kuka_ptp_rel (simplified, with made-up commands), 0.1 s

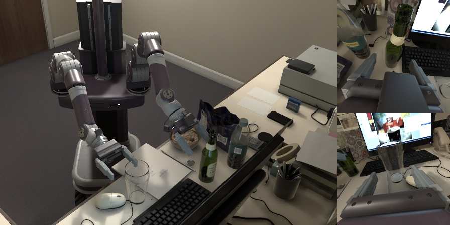R joints -20 49 16 65 148 35 24, 714 121 88, 78 60 -15, 61 -79 0, 94. L joints 12 31 6 87 94 -22 -80, 649 404 129, 66 53 -53, 62 -78 -1, 94. Torso joints 442. Camera 1635 164 992, -81 10 -58, 9 100 4

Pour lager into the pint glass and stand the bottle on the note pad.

R: PTP_REL {A1 -0.45, A2 4.34, A3 -2.74, A4 -4.73, A5 -2.22, A6 -2.79, A7 2.86}
L: PTP_REL {A1 0.65, A2 3.09, A3 -1.02, A4 -2.75, A5 1.47, A6 0.49, A7 -1.95}
